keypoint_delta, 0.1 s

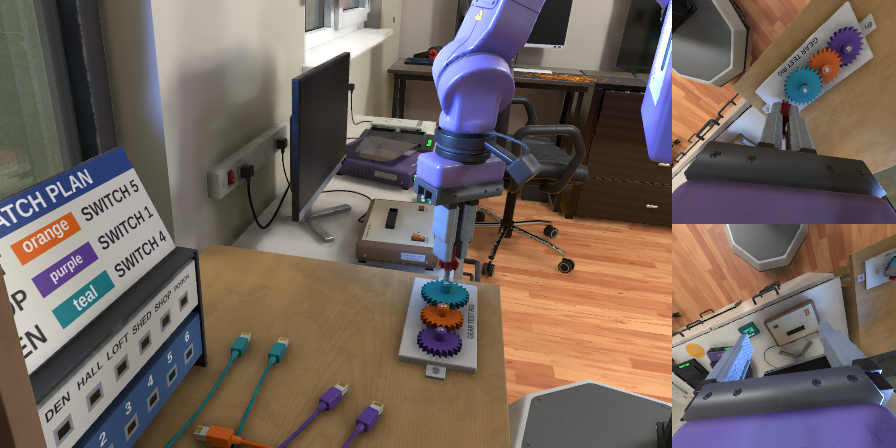R 261 102 883, 0 100 0, -43 0 -90, 94. L 154 306 610, 0 100 0, -91 1 -40, 12. Camera 1080, 1 41 91, 100 -3 0

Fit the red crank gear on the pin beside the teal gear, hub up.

R500500500 L500511500511500505489500495
